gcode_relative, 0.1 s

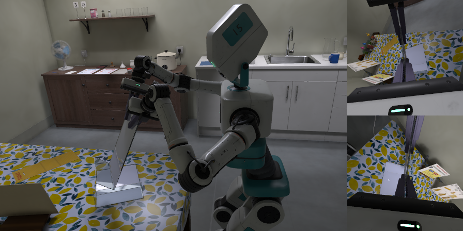R 551 134 368, 22 47 -85, 80 42 43, 5. L 502 222 373, 59 -43 -68, -80 -42 -43, 5. Base. Camera 129 1184 825, 18 -91 -38, -98 -18 -6

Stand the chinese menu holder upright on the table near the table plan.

T1 G91 G1 X0.0 Y0.5 Z-0.2 A-0.3 B0.1 C0.0 S0.0
T2 G91 G1 X0.0 Y0.0 Z0.0 A0.0 B0.0 C0.0 S0.0
